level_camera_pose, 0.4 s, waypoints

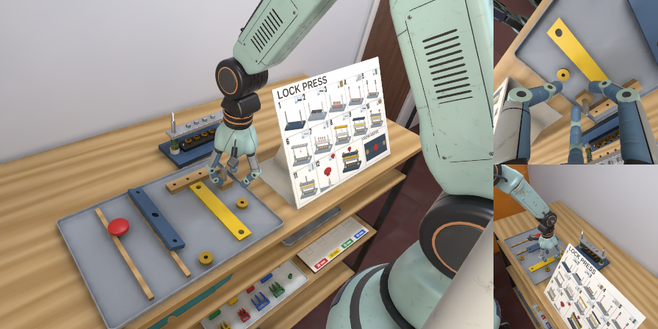R 13 518 576, -1 100 0, -84 -1 54, 47, tips 0 -32 146, 27 16 147, -27 16 146. Base. Camera 612, 6 64 77, 100 -9 0
R503630394499600500416499554047t500500500i500500500m500500500 B500500500

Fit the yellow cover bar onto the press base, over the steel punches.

R509636372500600500436500577047
